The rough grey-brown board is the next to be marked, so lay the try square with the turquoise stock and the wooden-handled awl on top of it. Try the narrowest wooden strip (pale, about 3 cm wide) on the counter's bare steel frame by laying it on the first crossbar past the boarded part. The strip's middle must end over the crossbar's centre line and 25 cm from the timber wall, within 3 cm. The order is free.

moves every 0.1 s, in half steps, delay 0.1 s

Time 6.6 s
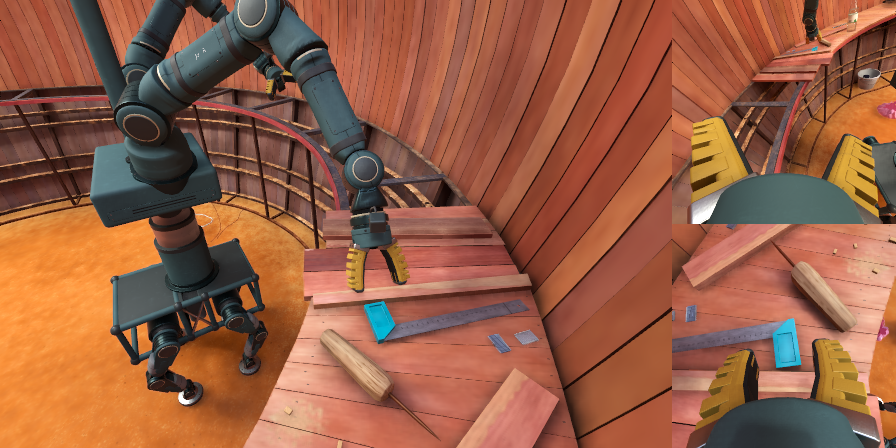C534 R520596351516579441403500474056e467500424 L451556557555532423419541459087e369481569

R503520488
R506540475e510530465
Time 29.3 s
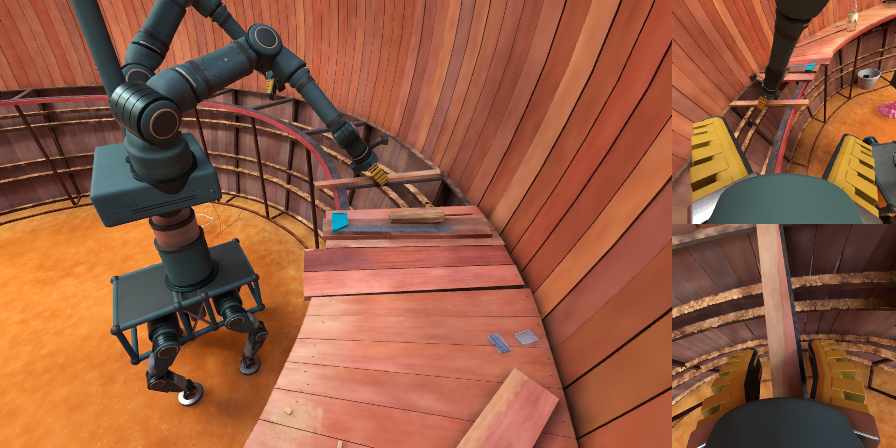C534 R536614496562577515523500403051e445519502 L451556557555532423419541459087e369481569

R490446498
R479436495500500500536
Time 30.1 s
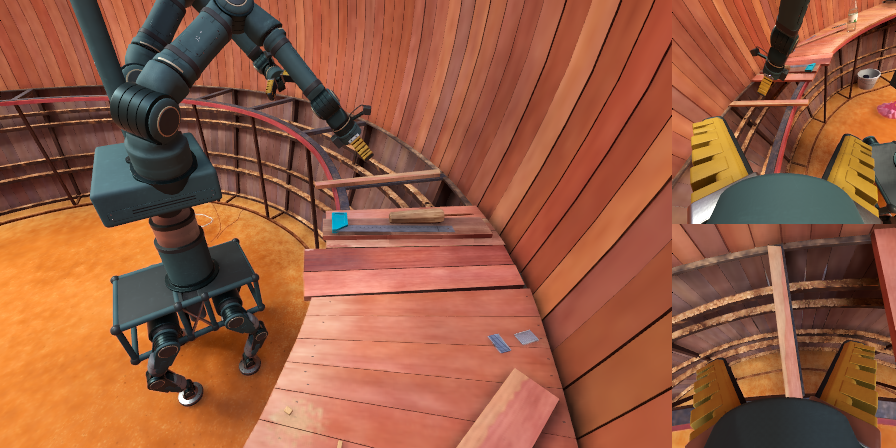C534 R521590493562577515524500403086e430495499 L451556557555532423418541459087e369481569

R484488496
hold
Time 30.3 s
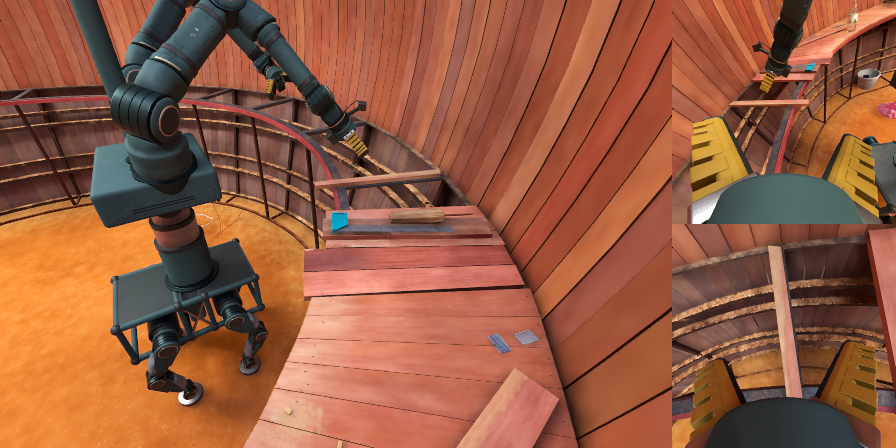C534 R516587492562577515524500403087e426492499 L450556557555532423418541459087e369481569

hold
hold
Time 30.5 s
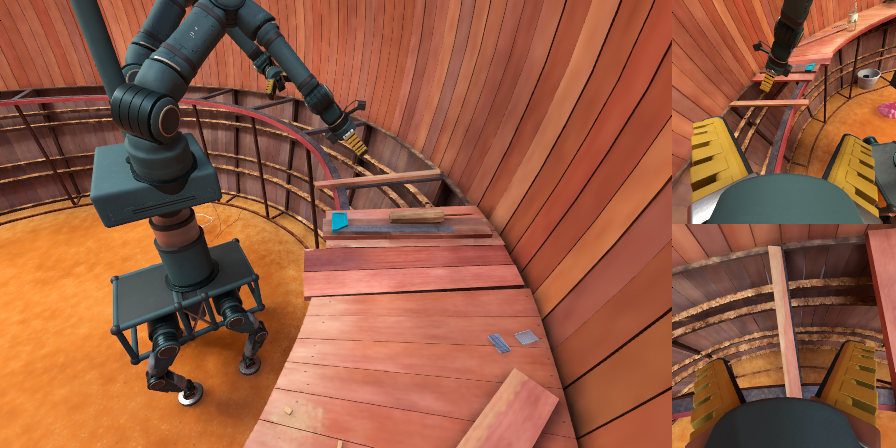C534 R516587492562577515524500403087e426492499 L451556557555532423418541459087e369481569

hold
hold
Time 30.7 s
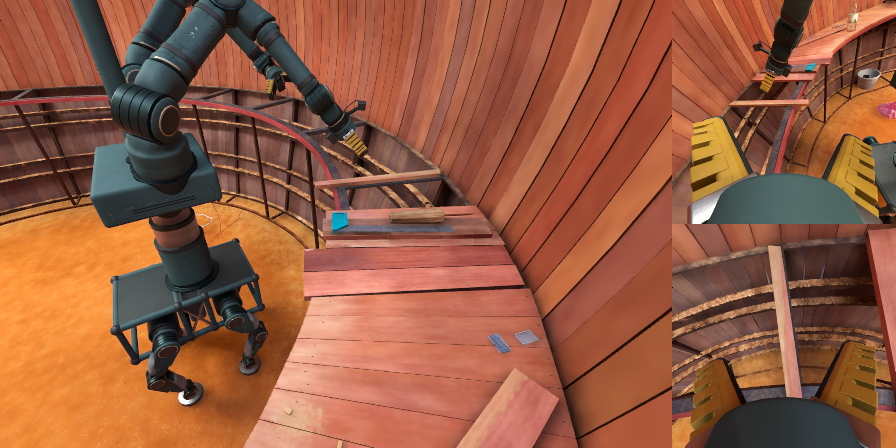C534 R516587492562577515524500403087e426492499 L451556557555532423419541459087e369481569

R500500500
hold
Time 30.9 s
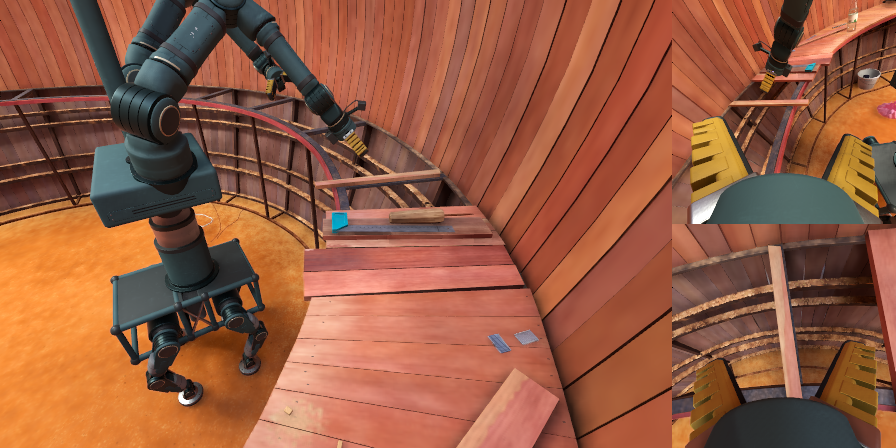C534 R516587492562577515524500403087e426492499 L451556557555532423419541459087e369481569

hold
hold
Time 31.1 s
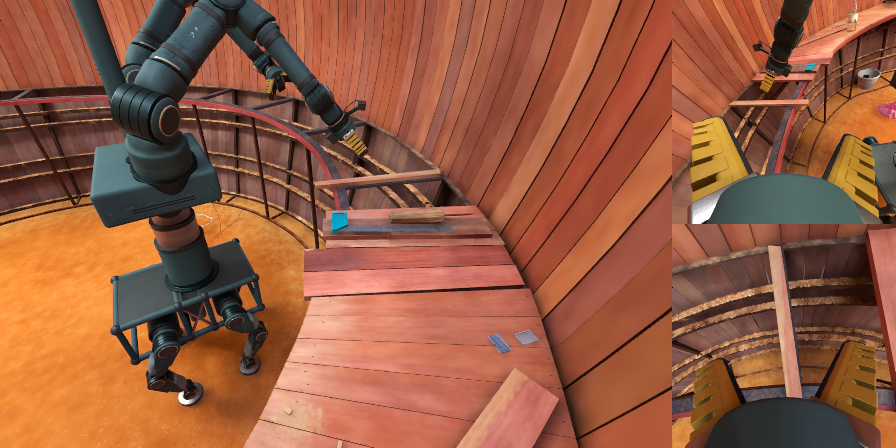C534 R516587492562577515524500403087e426492499 L451556557555532423419541459087e369481569

hold
hold
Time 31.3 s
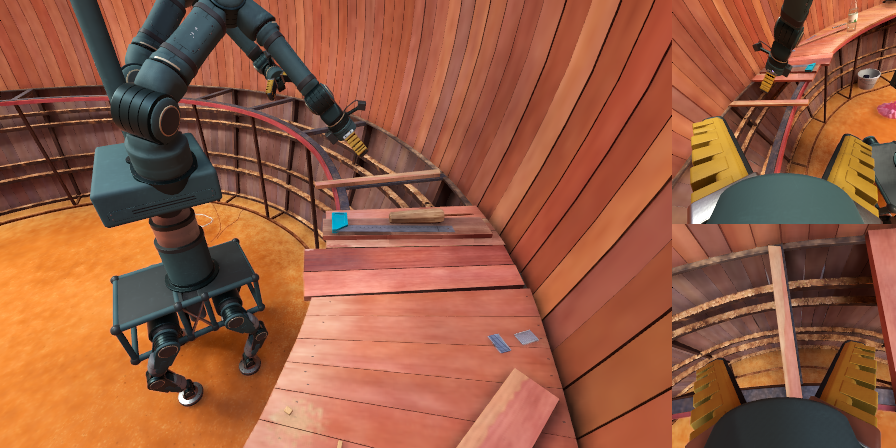C534 R516587492562577515524500403087e426492499 L451556557555532423419541459087e369481569

done
